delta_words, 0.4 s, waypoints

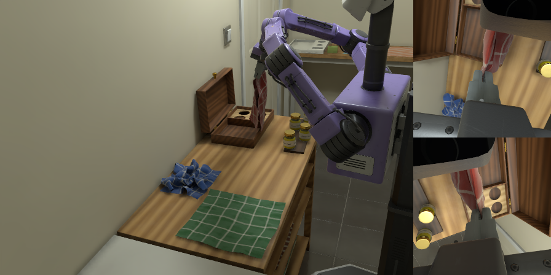R 219 517 1677, -34 94 9, -86 -34 37, 3. L 175 519 1579, -24 93 29, 86 34 -37, 3. Base. Camera 1642, -3 45 89, 100 7 0

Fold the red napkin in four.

R right 0 close 3 L right 0 open 1 B500500500
